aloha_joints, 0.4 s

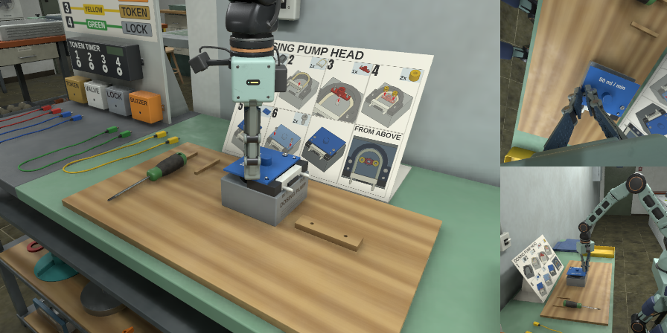R joints 7 33 -2 105 1 42 44, 510 -67 917, 0 0 -100, 80 60 0, 10. Torso joints 377. Base. Camera 65 -375 1191, 73 51 -45, 57 -82 0
[0.114, 0.577, -0.030, 1.833, 0.022, 0.729, 0.771, 0.07, 0.377, 0.000, 0.000, 0.000]

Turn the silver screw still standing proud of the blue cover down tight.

[-0.062, 0.606, -0.251, 1.809, 0.207, 0.747, 1.593, 0.00, 0.377, 0.000, 0.000, 0.000]
